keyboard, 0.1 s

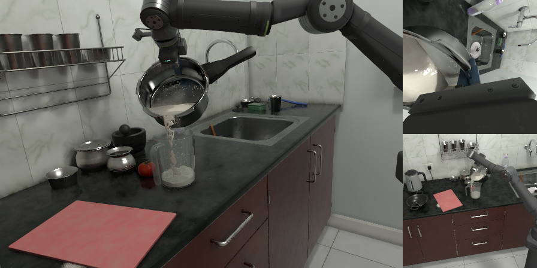R -76 52 924, 11 68 73, 10 -73 67, 3. Camera 528, -2 28 96, 100 8 0

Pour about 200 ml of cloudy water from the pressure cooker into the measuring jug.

> x3
